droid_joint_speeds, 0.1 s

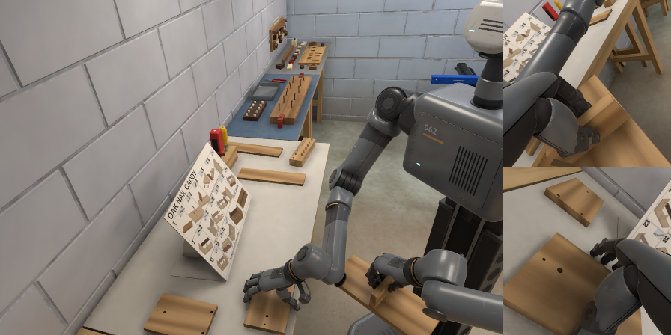R joints 24 14 -46 81 -13 -86 93, 590 -114 8, 6 -1 -100, 74 -67 5, 96, tips 16 -29 114, 31 121 114, 6 122 115, -20 122 112. L joints 47 75 -76 126 -95 29 151, 328 50 113, 2 -8 -100, -17 98 -8, 9, tips 17 -33 123, 25 -59 125, 6 -57 124, -13 -56 121. Torso joints 760. Base. Camera 834 415 892, -32 -76 -57, -89 44 -8

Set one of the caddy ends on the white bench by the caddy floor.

[0.00, -0.01, -0.01, -0.01, -0.01, 0.01, 0.01, 0.00, 0.000, 0.000, 0.000, 0.000, 0.000, 0.000, 0.000, 0.000, 0.000, 0.000, 0.000, 0.000, 0.00, 0.00, 0.00, -0.01, 0.02, 0.00, -0.02, 1.00, 0.000, 0.000, 0.000, 0.000, 0.000, 0.000, 0.000, 0.000, 0.000, 0.000, 0.000, 0.000, -0.001, 0.000, 0.000, 0.00]
